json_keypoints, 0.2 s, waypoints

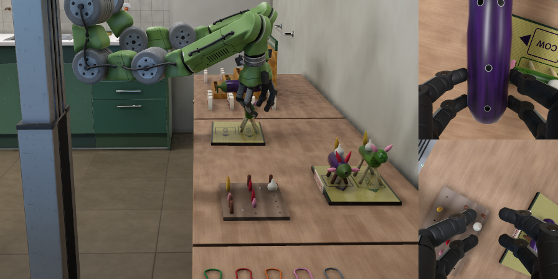R 553 -230 254, 9 33 -94, 84 48 25, 25, tips 18 -21 147, 18 20 147, -18 21 146, -18 -21 147. L 594 246 233, -13 -4 -99, -21 98 -1, 43, tips 19 29 146, 18 -30 146, -18 -30 146, -18 29 146. Base. Camera 357 -1936 646, 3 96 -27, 100 -3 0
{"right": {"points": [541.8, -269.8, 367.2, 533.8, -240.9, 248.8, 571.8, -219.3, 260.1], "thumb": [17.9, -20.6, 146.7], "index": [18.4, 20.5, 146.6], "middle": [-18.4, 20.7, 146.4], "ring": [-18.4, -21.0, 146.8]}, "left": {"points": [610.3, 250.8, 352.2, 587.4, 276.9, 233.1, 600.8, 215.3, 233.7], "thumb": [18.9, 29.2, 145.9], "index": [18.4, -29.9, 146.0], "middle": [-18.4, -30.0, 146.1], "ring": [-18.4, 29.1, 146.2]}, "base": [0.0, 0.0, 0.000]}

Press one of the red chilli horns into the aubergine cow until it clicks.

{"right": {"points": [546.2, -268.3, 365.1, 537.9, -239.0, 246.8, 575.9, -217.5, 258.1], "thumb": [17.9, -21.5, 146.4], "index": [18.4, 21.1, 145.7], "middle": [-18.4, 20.4, 146.3], "ring": [-18.4, -20.5, 146.7]}, "left": {"points": [616.2, 252.5, 349.9, 592.8, 271.7, 231.3, 603.5, 224.3, 231.5], "thumb": [18.8, 5.1, 138.0], "index": [18.4, 4.4, 133.1], "middle": [-18.4, 5.2, 132.5], "ring": [-18.4, -5.2, 132.6]}}
